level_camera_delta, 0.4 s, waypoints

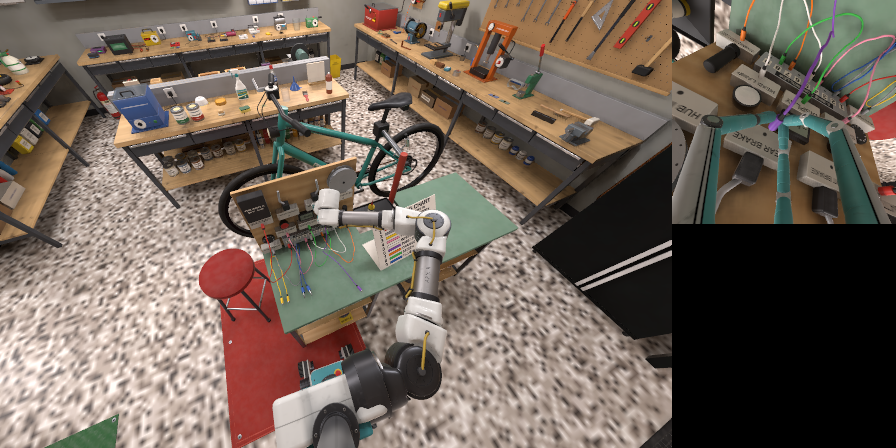R -91 872 699, -20 87 45, -92 0 -40, 5, tips 0 -19 198, 3 2 200, -4 1 200. Base. Camera 1165, -1 81 59, 100 1 0

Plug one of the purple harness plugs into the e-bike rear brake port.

R492504519501500500510t500511497i482490491m518490491 B500500500
